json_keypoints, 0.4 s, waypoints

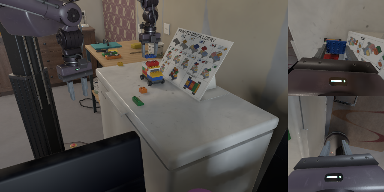R 362 -231 122, 0 0 -100, -51 -86 0, 38. L 476 307 137, -1 0 -100, 73 68 0, 63. Base. Camera 802 -813 475, -27 84 -46, 95 31 0
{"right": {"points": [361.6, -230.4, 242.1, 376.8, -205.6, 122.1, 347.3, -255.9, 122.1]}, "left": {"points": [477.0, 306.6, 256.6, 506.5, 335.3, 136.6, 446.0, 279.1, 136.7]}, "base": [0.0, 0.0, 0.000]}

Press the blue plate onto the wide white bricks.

{"right": {"points": [361.0, -230.0, 242.6, 376.3, -205.3, 122.6, 346.9, -255.6, 122.6]}, "left": {"points": [484.6, 276.5, 251.9, 510.1, 300.9, 131.8, 457.9, 252.4, 132.0]}, "base": [0.1, 0.0, 0.000]}
